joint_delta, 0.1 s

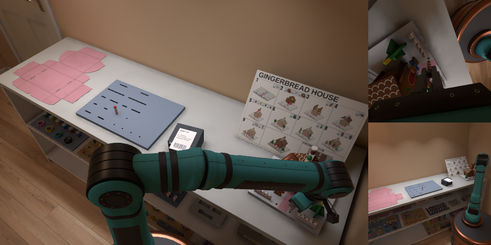R joints 68 -2 111 13 79 -123, 302 -472 83, 16 20 -97, -78 63 0, 12. Camera -227 -277 959, 66 21 -72, 25 -97 -5

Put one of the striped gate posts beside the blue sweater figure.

R500501503500496499488
